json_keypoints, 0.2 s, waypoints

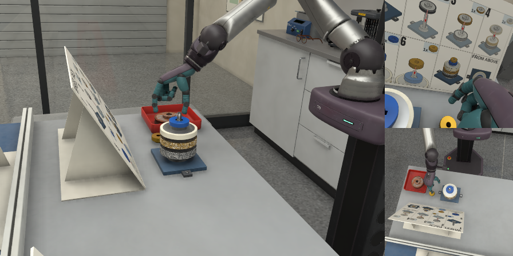R 560 -190 118, 12 24 -96, 90 -44 0, 45, tips 15 6 125, 15 88 125, 6 44 74, -10 41 66, -22 39 59. Base. Camera 935 792 504, -38 -84 -39, -92 40 5
{"arm": {"points": [546.0, -219.1, 233.1, 530.8, -175.4, 117.7, 589.3, -204.1, 117.5], "thumb": [14.9, 5.6, 124.6], "index": [14.8, 87.8, 125.4], "middle": [6.4, 43.7, 74.0], "ring": [-10.0, 40.6, 65.9], "little": [-21.6, 38.9, 59.4]}, "base": [0.0, 0.0, 0.000]}

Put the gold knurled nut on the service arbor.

{"arm": {"points": [566.1, -224.3, 208.7, 539.5, -200.8, 89.6, 600.8, -222.1, 89.3], "thumb": [14.9, 5.8, 124.6], "index": [14.9, 87.7, 125.4], "middle": [6.4, 43.5, 73.4], "ring": [-10.1, 40.8, 65.2], "little": [-21.0, 39.5, 59.4]}, "base": [0.1, 0.0, 0.000]}
